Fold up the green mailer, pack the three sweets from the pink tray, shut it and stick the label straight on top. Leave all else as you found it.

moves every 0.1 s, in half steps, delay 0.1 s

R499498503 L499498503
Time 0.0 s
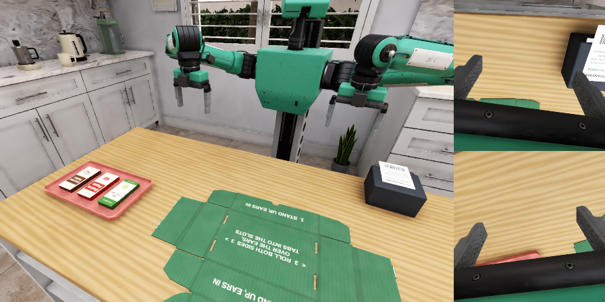C532 R469569427500600500585500448110e444528515 L591573393500600501586501448110e680531414

R499494503 L499494503
R499482503e501486497 L501482502e496484497
R501466502e501468497 L501464502e497466499
R502450504e503456496 L500450504e496454497
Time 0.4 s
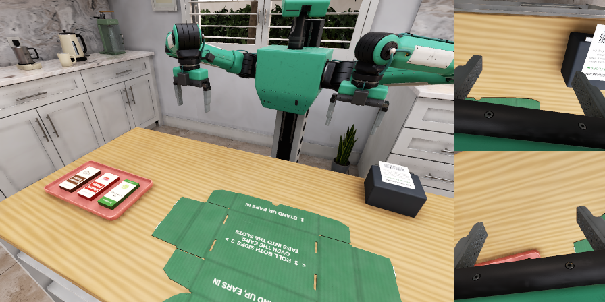C532 R468566427500600501585500447110e444526515 L591570393500600501585501448110e680530414

R500444504e503454496 L500442504e495452498
R499446503e503456496 L499444503e495454498
R499454503e502460495 L500454500e495458498
R501462502e500462496 L501462502e496460497
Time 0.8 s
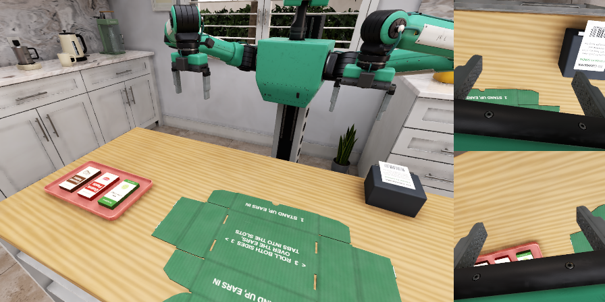C532 R469555427500600500585500447110e444516515 L591559393500600501585501448110e680520414

R501458502e501458497 L499458503e496456497
R500454504e501458497 L499454503e496456497
R500460504e501462497 L499460503e496458497
R499476503e498472496 L502474504e498468496
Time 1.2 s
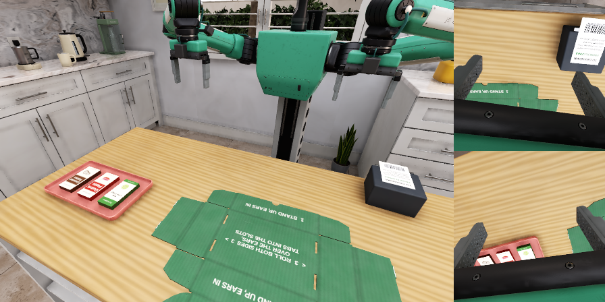C532 R469546427500600500585500447110e444507515 L591550393500600501585501448110e680511414

L501490502
hold
L499500503
hold
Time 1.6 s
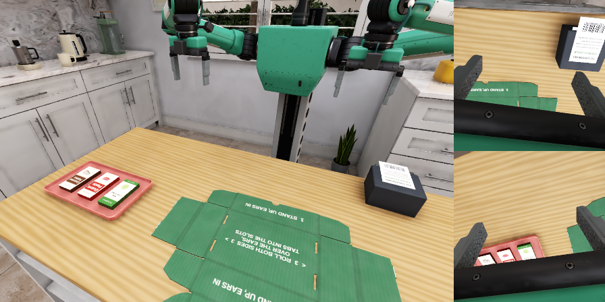C532 R469545427500600501585500447110e444504515 L592549393500600501586501448110e680507414

hold
B503499502
B511497509
B524494519
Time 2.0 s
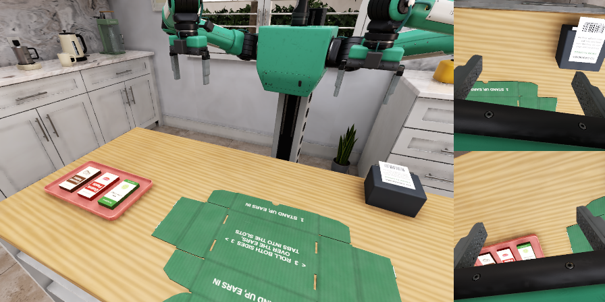C532 R469544425500600500586500448110e443504513 L592548393500600500586501449110e680507414

B536492529
B545490536
B549489539
B548489539
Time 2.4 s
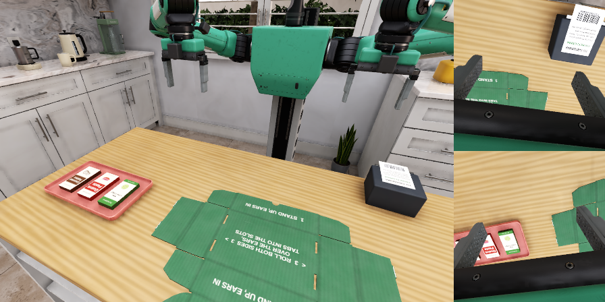C532 R468545404500600501590500456110e437504493 L594549381500600501590501456110e680507411

B543491535
B533493528
B522495519
hold
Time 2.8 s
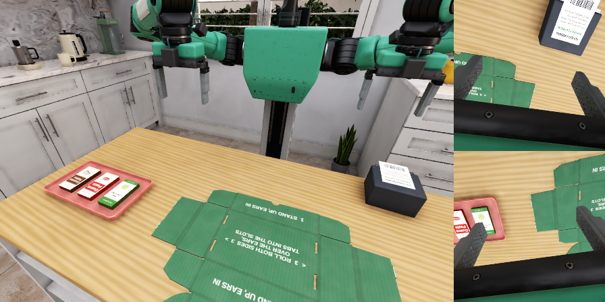C532 R470545380500600501593500464110e430503465 L597549370500600501594501465110e681507408

hold
hold
hold
hold
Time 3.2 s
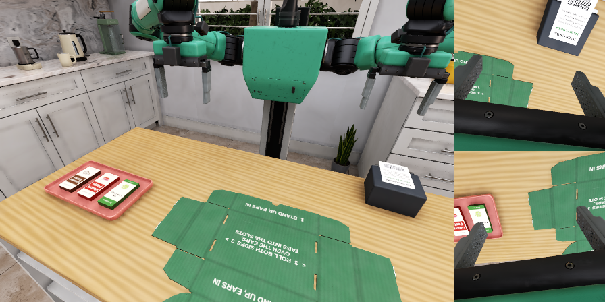C532 R471544380500600500594500465110e429503462 L598548371499600500594501466110e682507408

hold
hold
hold
hold
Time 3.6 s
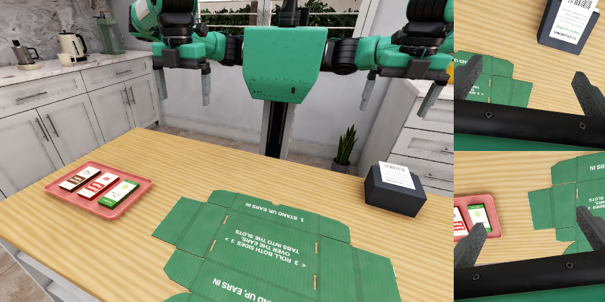C532 R471545379500600501594500465110e429503461 L598549370500600501594501466110e681507407

hold
R509500500500504496460 L498500501500500500460
R560504490497524468460 L489508496500500500460
R616506477494546440460 L480516492498500501460
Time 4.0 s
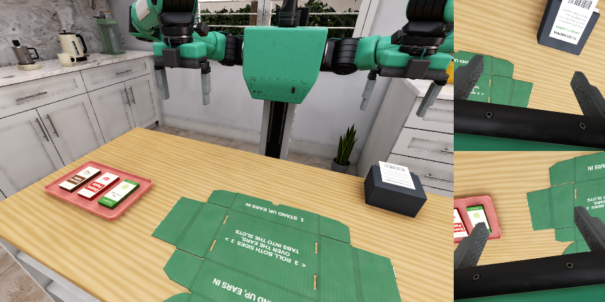C532 R473545379503600500593497462094e429504461 L598549370500600501594501466096e681507407

R636496472501558428460 L474522489498500501460
R631482472509562424460e499548485 L474522489498500501460
R618466472516564425460 L475522490496500500460
R605454472523564426470 L475520490496500500472
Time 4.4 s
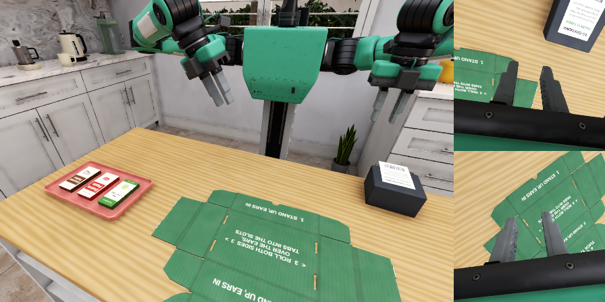C532 R503543372555583489550457425010e429515458 L592555366499600499594500466008e677507404

R589444468531562428500 L475520490
R573440463535560428500 L476522488498500501500
R557440458538556429500 L476522488496502502500
R544440455543556431500 L475522490
